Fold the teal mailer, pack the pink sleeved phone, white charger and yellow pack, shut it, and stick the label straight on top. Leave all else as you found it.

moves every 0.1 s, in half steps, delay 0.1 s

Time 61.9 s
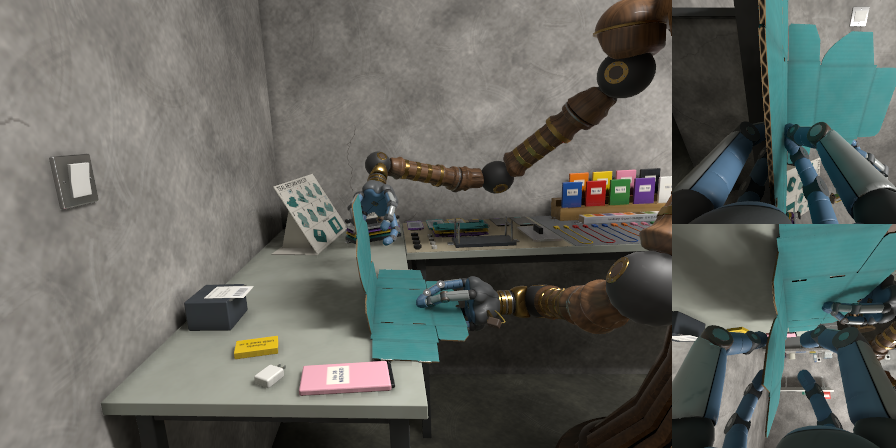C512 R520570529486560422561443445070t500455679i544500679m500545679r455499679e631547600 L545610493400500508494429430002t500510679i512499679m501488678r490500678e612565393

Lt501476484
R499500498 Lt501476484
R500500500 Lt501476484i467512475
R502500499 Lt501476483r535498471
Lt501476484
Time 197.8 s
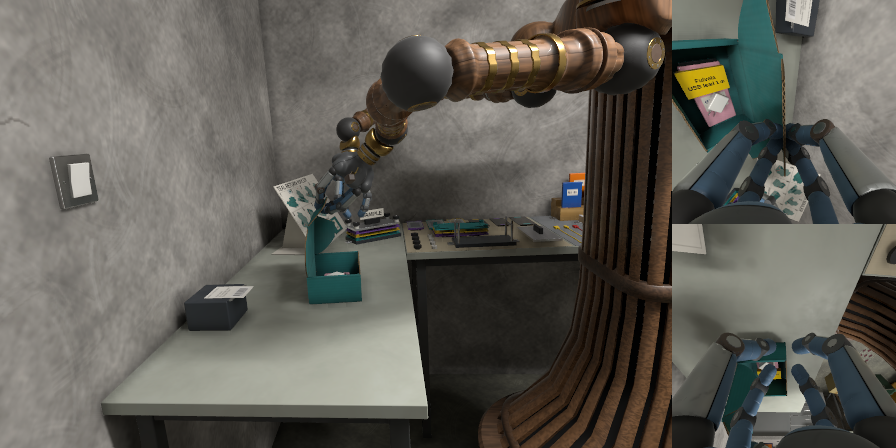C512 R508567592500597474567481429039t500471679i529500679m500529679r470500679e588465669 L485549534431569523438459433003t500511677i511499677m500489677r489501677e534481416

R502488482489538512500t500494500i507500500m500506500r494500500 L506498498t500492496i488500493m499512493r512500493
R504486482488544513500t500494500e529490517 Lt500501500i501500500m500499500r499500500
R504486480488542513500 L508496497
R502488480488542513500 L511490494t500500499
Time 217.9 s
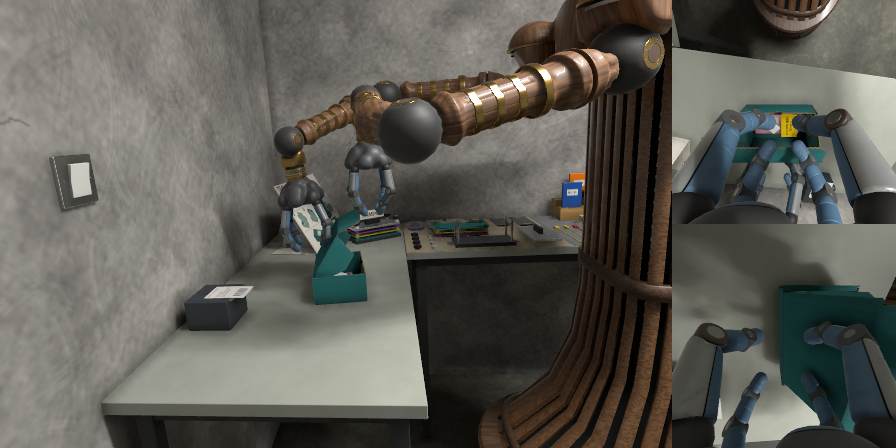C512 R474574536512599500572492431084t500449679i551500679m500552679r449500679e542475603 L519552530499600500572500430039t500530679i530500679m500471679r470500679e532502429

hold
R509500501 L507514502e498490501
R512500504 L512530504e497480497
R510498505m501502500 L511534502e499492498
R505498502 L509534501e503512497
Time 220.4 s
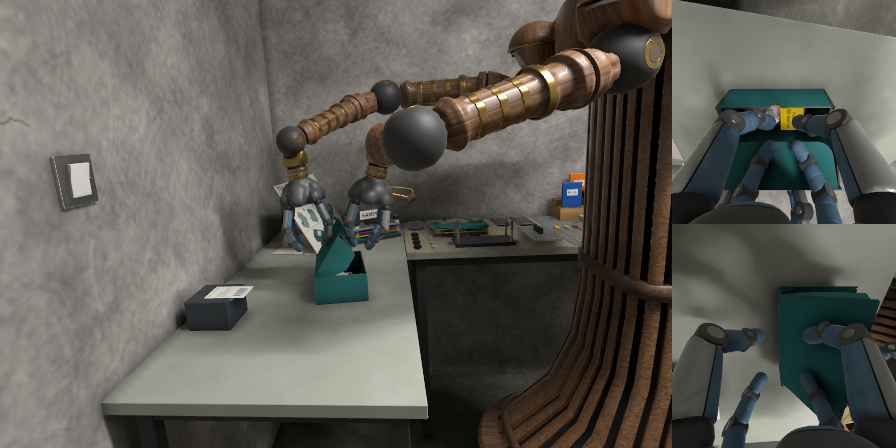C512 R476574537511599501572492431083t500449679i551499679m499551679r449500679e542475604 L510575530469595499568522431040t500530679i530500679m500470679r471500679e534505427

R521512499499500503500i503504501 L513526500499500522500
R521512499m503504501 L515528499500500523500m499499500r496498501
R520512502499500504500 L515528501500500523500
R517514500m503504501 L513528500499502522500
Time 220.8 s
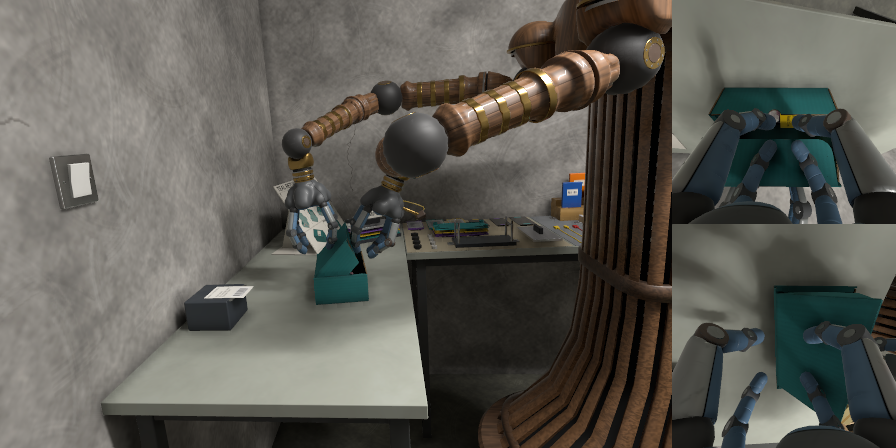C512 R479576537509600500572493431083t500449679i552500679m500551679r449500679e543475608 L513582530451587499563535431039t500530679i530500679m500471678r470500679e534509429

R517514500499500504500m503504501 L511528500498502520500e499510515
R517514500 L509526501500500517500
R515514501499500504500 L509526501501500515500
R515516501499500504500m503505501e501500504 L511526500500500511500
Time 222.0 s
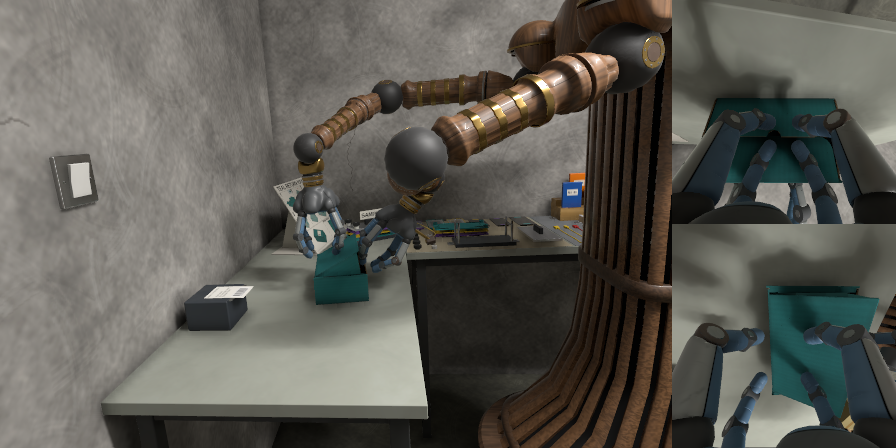C512 R483580537505600500572497430083t500449679i550500679m499551679r449500679e544474612 L515591530438578499557544430039t500530679i530500679m501471679r470500679e535514433

R522508501500502506500i505503501 L502498499
R523508500500500506500 L503496501m498498501
R523508500500500506500i506505501 L502496499
R517508500499500504500i507505501m505508502 Lm497495501r497497502
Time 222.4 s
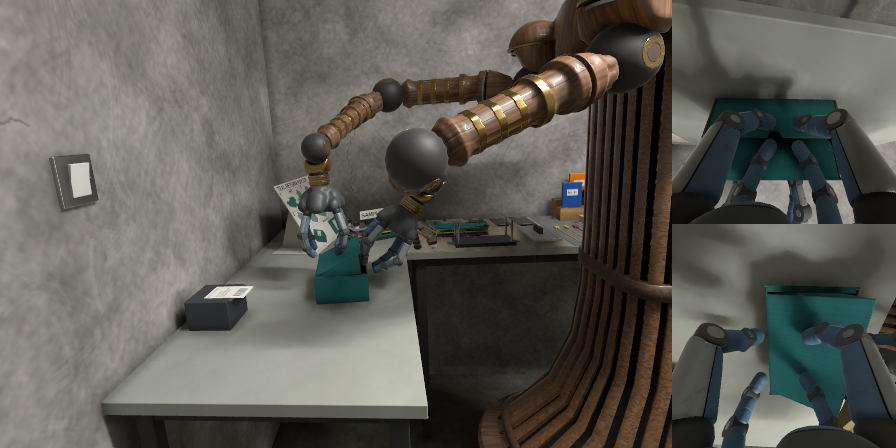C512 R485580537500600500571500430081t500449679i549499678m498549678r449500679e545473614 L516591530438578499556544430038t500530679i530500679m502473678r470501679e535514433

Ri508505501
Ri509505502m506509502 Lm496494501
Ri509505502m506510502 Lm496494502
R511508502i509506502 L498498501m495494502
R520508502501502504500i510506503m506510503 L506496498500502500500m495493503r498497500
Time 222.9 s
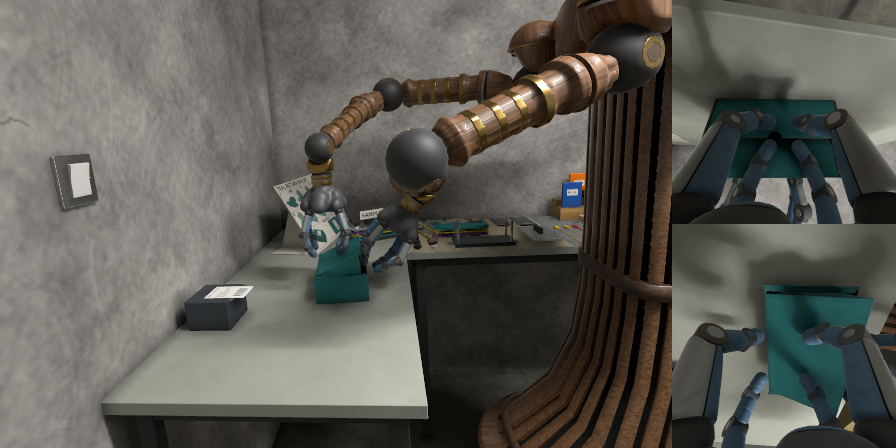C512 R486580537499600499571500430082t500449679i549499678m499550678r449500679e546472615 L517591530438578499556544430038t500530679i530500679m502472678r470501680e535514433

R532510501501504508500m507511503 L513492495500506500500
R541514503501504515500e509484520 L525484491
R545516501500502519500i509503502 L533478486499504503500t500498500i498500500m498498501r500498500
R538514499501500516500i505501501m502505501 L538474474496506506500t500496499i496500499m501506498r505501498e496482489
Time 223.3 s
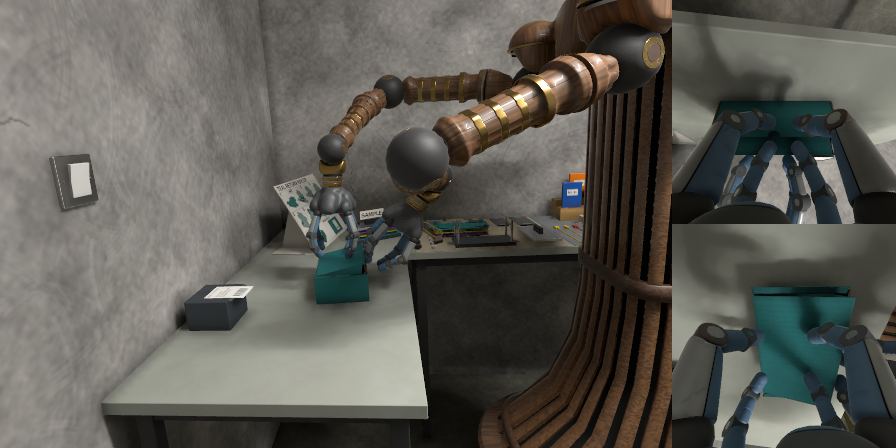C512 R491582538491600500569506428089t500449679i556504680m504557680r449500679e547469618 L521589529437578501554544428042t500530679i530500679m498468680r469498679e535514431

R530514500500500513500i502499500m500501500 L536472458493508509500t500492497i489500496m502514494r513502495e495470480
R519520500i500499500m499499500 L522476429483516512500t500501500i499500500m501503499r501502500e496450463
R509520501i498498499m498498499 L506482403473524514500t500503501m501498501e498430439
R504518499i498498499m498497499 L499484392470528512500i505500502e502414434
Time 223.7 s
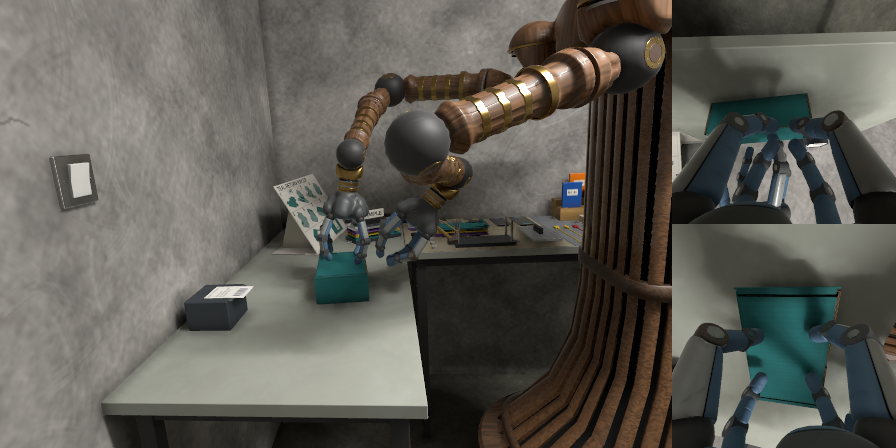C512 R496586538484599500568511428090t500449679i557503680m504558680r449500679e548469621 L526583514430572501539539417033t500527678i525500678m500474678r474500678e534503423

R502514499501498502500i497498499m497497499 L497484393469530513500r498500501e505406441
Ri496499500m497497500 L487486407467530514500e504408458
Ri496499500m497497500 L473490423467528514500e503414473
R497496503i495500500m498497500 L456494446467524514500e497428499
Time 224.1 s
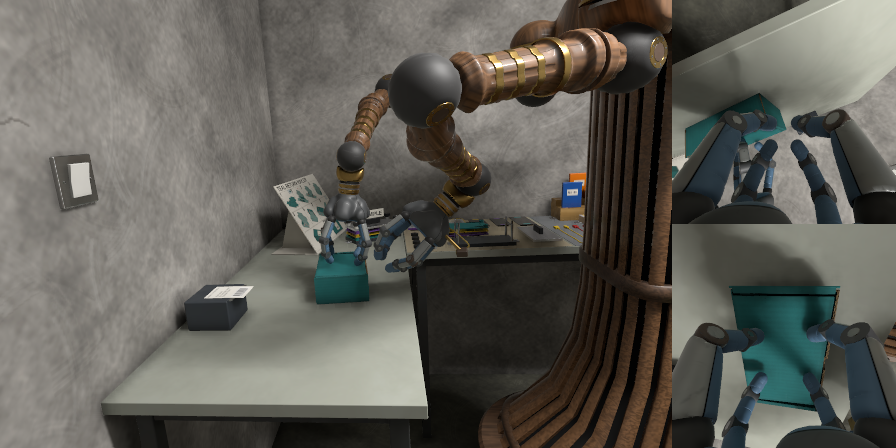C512 R497587537485599500569511429087t500449679i556500679m501555679r449500679e548469621 L524580495424565502518523404036t500528679i528500678m500473678r472500679e535488414

R496482501i495500500m498496500 L440494468467522514500e499454496
R498468501m500498500 L428494487467522514500e508492480
R501462504500500500500t500504499i498500500m500498500r503500500e501492504 L424496495467524514500e516518467
R498466524500500487500t500509499i493500500m500493500r508500500e505490509 L421498498467524516500e520530466
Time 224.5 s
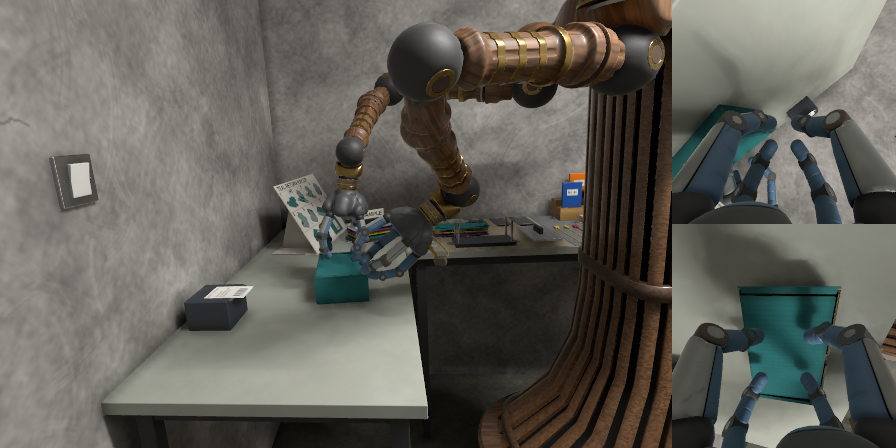C512 R496583538484599500569512429083t500449679i551500679m500551679r449500679e549467621 L509579488418557500498498400036t500528679i528500679m500473678r472500679e536478411

R486472545500502475500t500512500i488500500m500488500r512500500e506498511 L419498499467524516500e520532467
R480478564498502465500t500511500i488500500m500488500r512500500e504520511 L417500499465524516500e517530471
R475480574498500458500t500511500i488500500m500488500r512500500e499532504 L415498500465524516500e512522481
R474482579499500456500t500512500i488500500m500488500r512500500e492540490 L416500502467524516500e513522476
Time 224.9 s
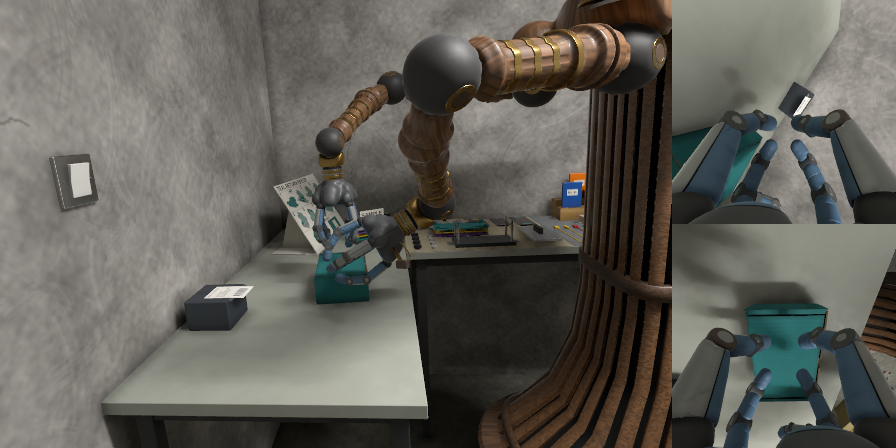C512 R493576551509600500569494428055t500464679i538500679m500538679r463500679e550468625 L488579487411546503480467408036t500528679i528500679m500473678r472500679e540484403

R480482570501500460500t500512500i488500500m500488500r512500500e485542476 L415498500467526516500e520534472
R491488541500498475500t500501499i498500499m500498499r502500499e488528479 L416498497467526516500e514526480
R500494513t500507497i489500495m500489495r512500495 L418500497469524515500e509524490
R503498503502500499500t500502500i497500500m500498500r503500500 L426508500473520514500e505526496
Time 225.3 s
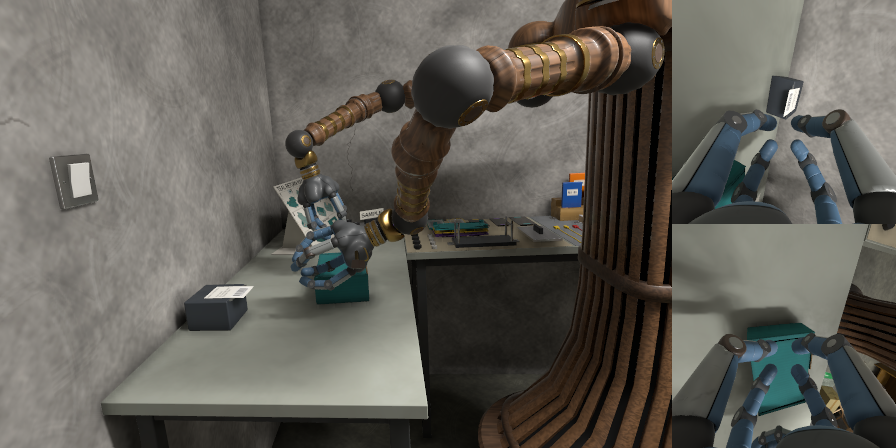C512 R490574560528596499567479429038t500472678i529500678m500529678r471500678e549473623 L470579487408538508470445422036t500528679i528500679m500473678r472500679e543488399

Rm500498501r502500501 L435520502479516512500e506542500
Rt500500501i500500502m500500502r500500502 L449538505489510506500e503550509
Rt500503499i495500498m500495498r505500498 L461550505496504501500e506560511
Rt500512494i482500491m500483491r518500491 L480534505
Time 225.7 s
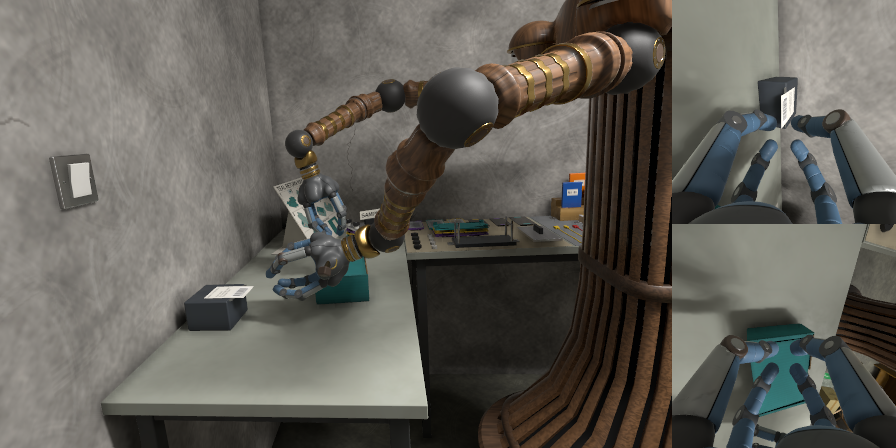C512 R490574560528596500567480428030t500476678i525500679m500526678r476500679e549473623 L457585487407534512467433433036t500528679i528500679m500473678r472500679e544495399

Rt500499500i499500500m500499500r501500500
Rt500504498i494500497m500494497r506500497 L503498503
Rt500494504i509500505m500508505r491500505
Rt500499501i500500501m500501501r500500501
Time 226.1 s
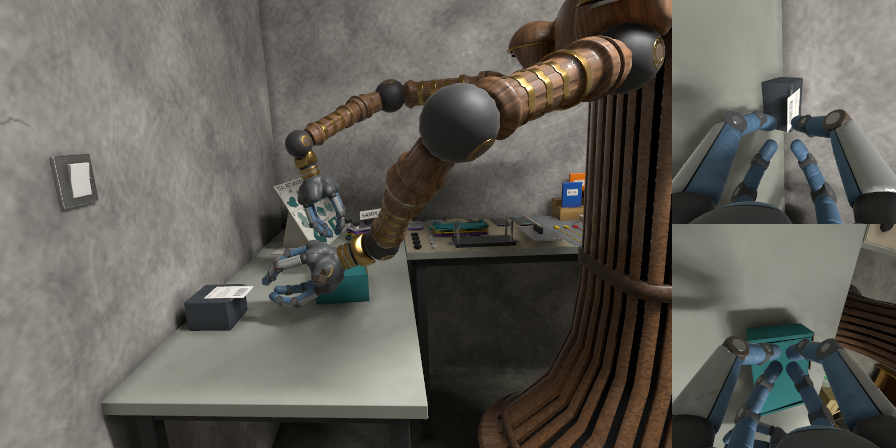C512 R490574560528596500567480428018t500481676i517500675m500518675r484500675e549473622 L455588487407534512467433433036t500528679i528500679m500473678r472500679e545501399

Rt500496503i506500504m500506504r493500504
R502498499t500498501i504500502 L503498503
L503496503
hold
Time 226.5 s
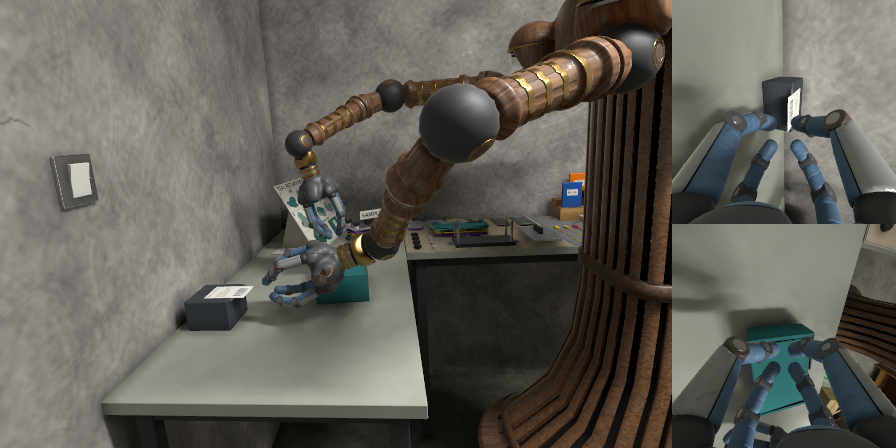C512 R490574560528596500567480428027t500477679i523500679m500523679r478500679e549473622 L455588488407534512467433433036t500528679i528500679m500473678r472500679e545501400

Rr499500500
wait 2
L476504504
L449510507
L442510510
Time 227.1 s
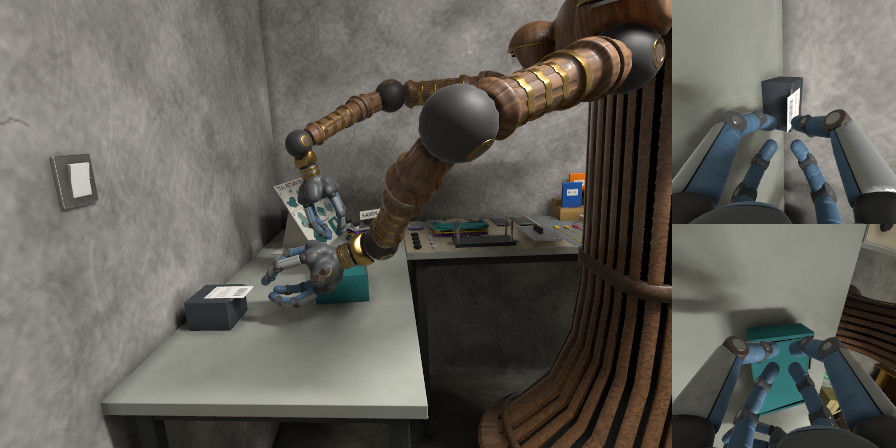C512 R490574560528596500567480428028t500477679i524500679m500524679r477500679e549473622 L451588488407534512467433433036t500528679i528500679m500473678r472500679e544502402

L449508507
L461504505
L472502505t500497500i498500500m500502500r503500500
L478502503t500495500i496500500m500504500r505500500e490502520
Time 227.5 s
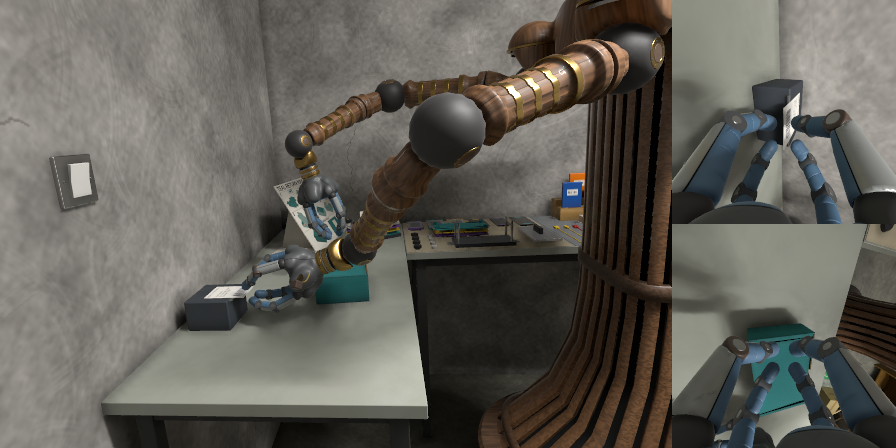C512 R490574560528596500567480428028t500477679i524500679m500524679r477500679e549472622 L440591490407534512467433433036t500528679i528500679m500473678r472500679e542503406

L484500503t500495500i496500500r505500500e491502518
L492498503t500495500i495500500m500504500r505500500e494502513
Lt500495500i495500500m500504500r505500500
R503498501 L502498499t500495500i495500500m500504500r505500500
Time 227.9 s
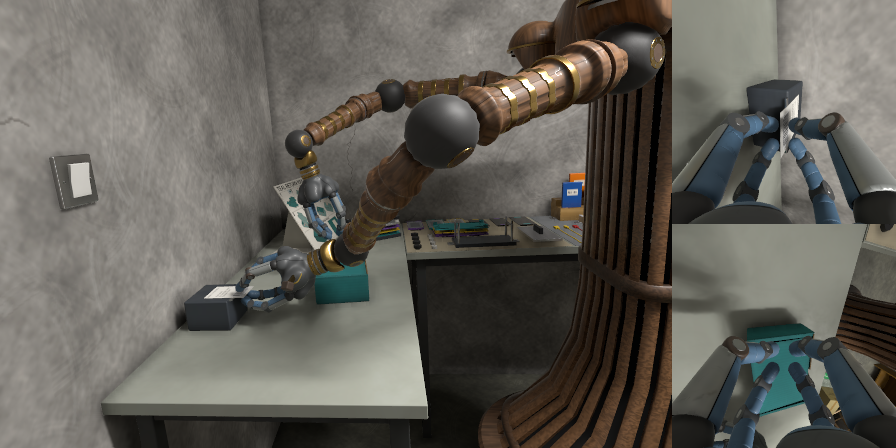C512 R490574560528596500567480428028t500477679i524500679m500524679r477500679e549473622 L437591490407534512467433433026t500522679i524500679m500476679r477500679e541503408

Lt500495500i495500500m500505500r506500500
Lt500495500i495500500m500505500r506500500
Lt500495500i495500500m500505500r506500500
Lt500495500i495500500m500505500r506500499
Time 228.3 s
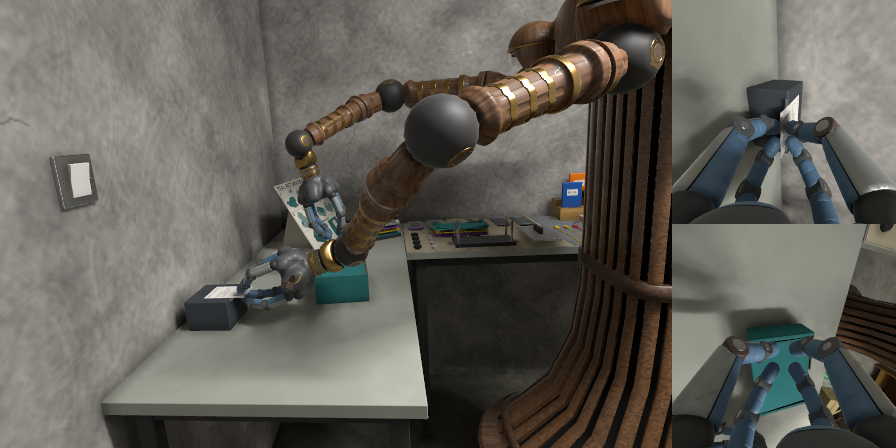C512 R490574560528596500567480428028t500477679i524500679m500524679r477500679e549473622 L437591490407534512467433433014t500516679i518500679m500482679r484500679e541503408

Lt500495500i494500500m500505500r506500499
Lt500499500i494500500m500505500r506500500
Lt500497498i496500498m500504498r505500498
Lt500492495i490501493m499510494r511500493
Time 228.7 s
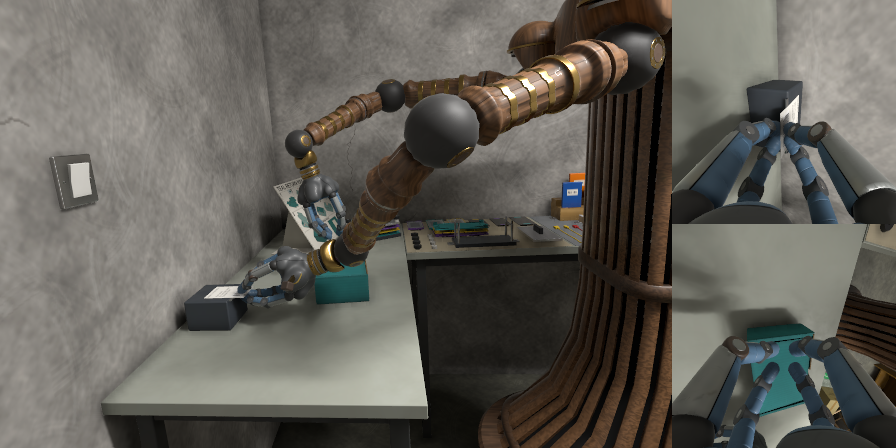C512 R490574560528596500567480428028t500477679i524500679m500524679r477500679e549473622 L437591490407534512467433433007t500512680i514500680m501486680r488500680e541503408

Lt500487493i483501489m499516490r517499488
Lt500487492i482501488m499516489r519499487
Li483500489m500515490
hold
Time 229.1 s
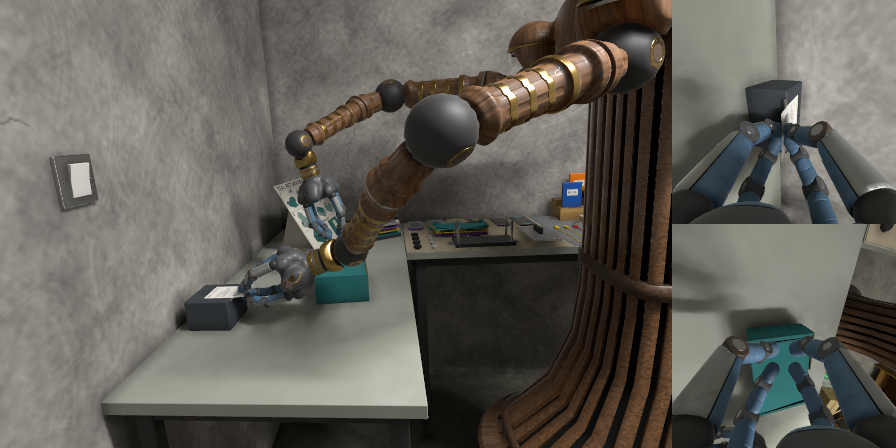C512 R490574560528596500567480428028t500477679i524500679m500524679r477500679e549473622 L437591490407533512467433433002t500510679i511500678m500489678r489500679e541503408

Lm500514491r518500488
L504500501
L509494501
L513484500
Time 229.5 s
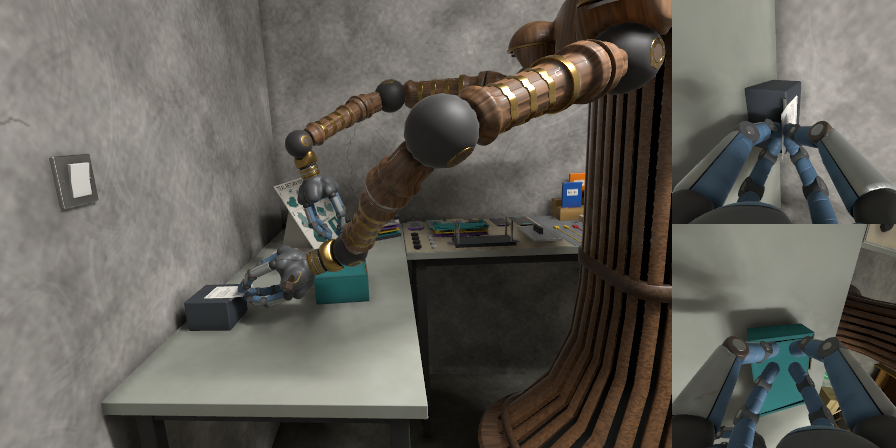C512 R490574560528596500567480428028t500477679i524500679m500524679r477500679e549473622 L437590490407533512467433433002t500510678i511500678m500489677r489500678e541503408

L519474500
L521462499i486501491m500514492r517501489
L521452499t500492496i491501495m500509495r512501493
L526446502e499466490
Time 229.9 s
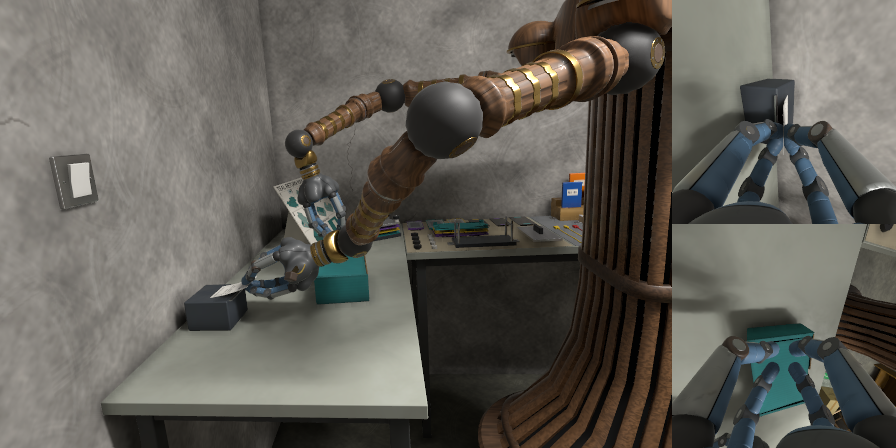C512 R490574560528596500567480428028t500477679i524500679m500524679r477500679e549472622 L441583490407534512467433433002t500510678i511500678m500489677r489500678e541497404

L544452510t500492495i490501494r513500492e499470492
L565464522500498500500t500490494i488501493m500511494r515500491e497482499
L586478536499494498500t500489493i486501491m500513492r517500490e495504510
L601488547499494498500t500488493i485501491m500514492r518500489e492518520
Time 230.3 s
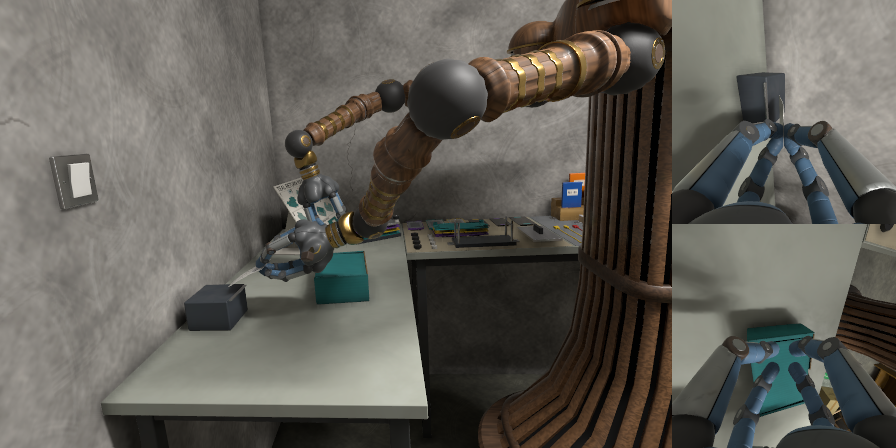C512 R490574560528596500567480428028t500477679i524500679m500524679r477500679e549473622 L451575493407534511467434433002t500510678i511500678m500489677r489500678e542492402

L609492551499494498500e489526529
L611494552499494498500e487534536
L611496552499492498500e485542543
L611496550499492498500e485546550
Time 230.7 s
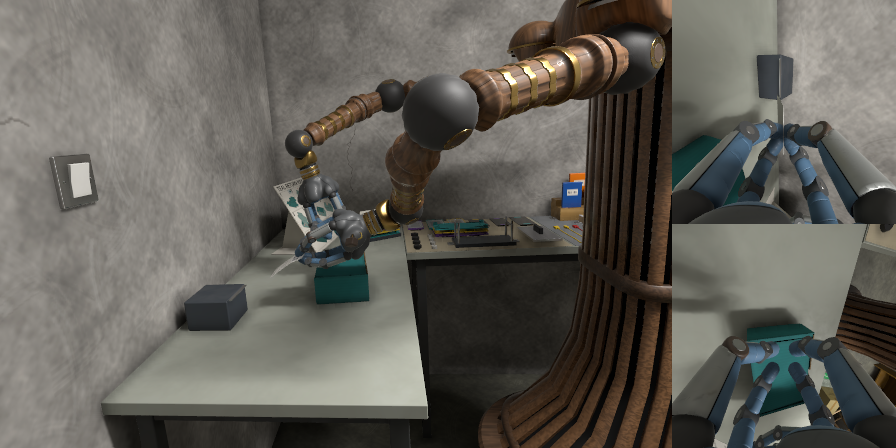C512 R490574560528596500567480428028t500477679i524500679m500524679r477500679e549473622 L475574503407536507469434432002t500510678i511500678m500489677r489499678e540496406

L611494550499494498500e487550555
L606494554499494498500e486552564
L587500561499494498500e486554575
L564506567500494500500e488554582
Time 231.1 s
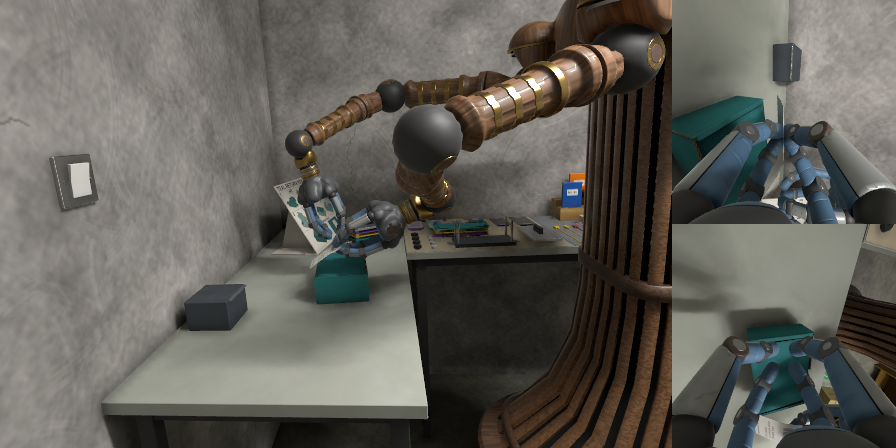C512 R490574560528596500567480428028t500477679i524500679m500524679r477500679e549473622 L500573516408539503471435430002t500510678i511500678m500489677r489499678e536509422

L536510574e491546584
L513514580i486502492m500513492r519501488e492536581
L503516582e493530579
L501514576e497526571
